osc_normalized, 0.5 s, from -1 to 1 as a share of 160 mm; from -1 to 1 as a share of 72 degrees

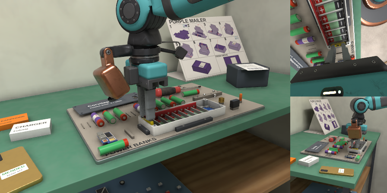R 443 186 905, 0 0 -100, -100 4 0, 20. Camera 25 431 1106, 82 -47 -32, -51 -86 -5

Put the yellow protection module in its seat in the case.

[0.004, 0.003, -0.053, 0.000, 0.000, 0.000, 0.64]
